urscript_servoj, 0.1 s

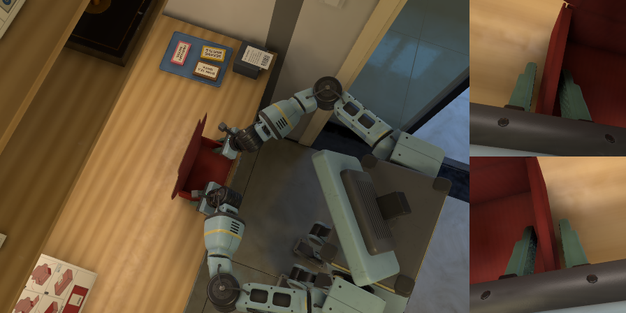R joints 106 26 -104 87 52 -56 68, 637 -105 38, 56 9 -83, 17 -99 0, 28. L joints 100 26 -97 94 43 -74 88, 607 118 39, 57 9 -82, 17 -99 0, 28. Torso joints 446. Base. Camera 392 440 1591, 10 -33 -94, -88 -47 7
servoj([1.8427, 0.4544, -1.8090, 1.5259, 0.9029, -0.9799, 1.1831]) # right
rq_move(190) # right
servoj([1.7530, 0.4486, -1.6995, 1.6346, 0.7428, -1.2970, 1.5410]) # left
rq_move(191) # left
set_torso([0.446])
set_base([0.000, 0.000, 0.0000])

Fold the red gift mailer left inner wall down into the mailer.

servoj([1.9257, 0.4506, -1.7926, 1.5179, 1.0664, -1.0410, 1.1015]) # right
servoj([1.8171, 0.4561, -1.6490, 1.6411, 0.8824, -1.3530, 1.4607]) # left
set_torso([0.445])
